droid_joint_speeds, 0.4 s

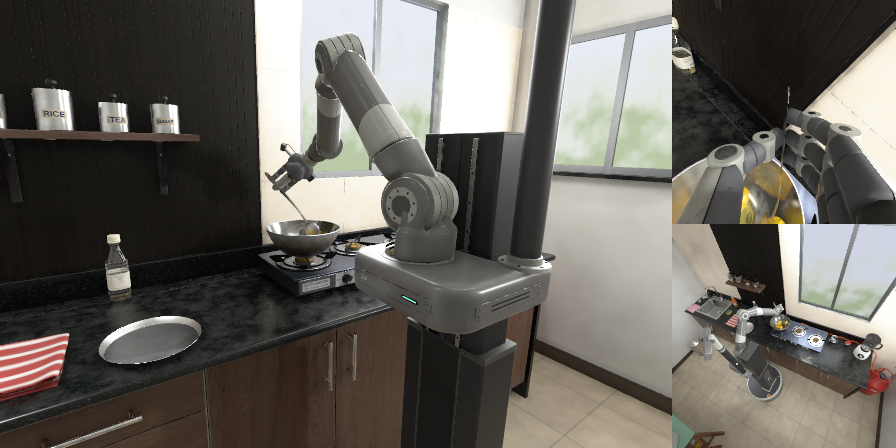R joints 78 34 -34 96 84 50 -53, 14 -767 1202, 31 -77 -56, -75 -56 36, 0, tips 0 -10 175, 30 9 178, 0 9 177, -30 8 177. Torso joints 854. Base. Camera 585 495 1346, -54 -81 -21, -83 55 1

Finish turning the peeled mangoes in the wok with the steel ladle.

[0.58, 0.49, -0.01, -1.08, -0.78, 1.12, 0.98, 1.00, 0.000, 0.000, 0.000, 0.000, 0.000, 0.000, 0.000, 0.000, 0.000, 0.000, 0.000, 0.000, 0.002, 0.000, 0.000, 0.000]
